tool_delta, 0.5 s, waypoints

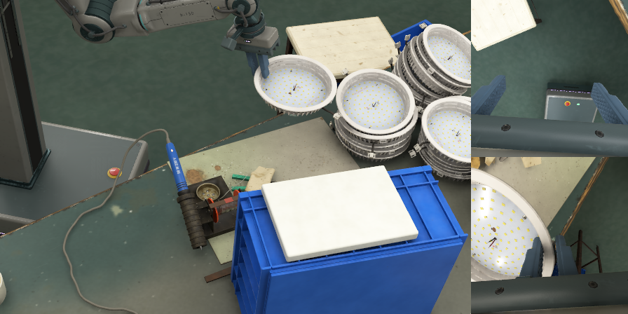R 125 1139 1337, 25 97 -4, -85 24 47, 15. L 268 1129 1714, 0 100 0, -20 0 -98, 110. Camera 1357, 4 73 68, 100 -6 0

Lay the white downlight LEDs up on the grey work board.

R510528613501500500485 L500500618500500500500
